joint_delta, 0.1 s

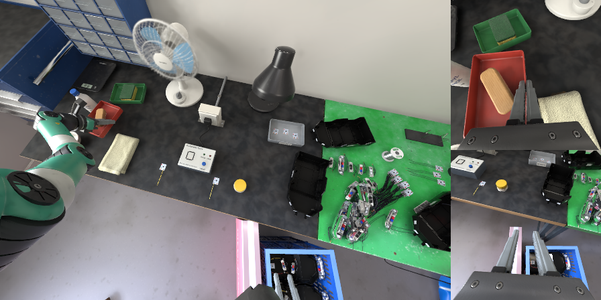R joints 38 -8 128 -134 110 -68, 271 -206 897, 43 51 -74, 77 -64 0, 30. L joints 102 36 51 -148 76 -74, 22 699 819, 47 30 -83, 55 -84 0, 2. Torso joints 300. Base. Head 55 69. Camera 232 46 1511, 21 30 -93, 82 -57 0

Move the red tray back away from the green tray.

R500501500500500500500 L498471552498516515499 B500500500
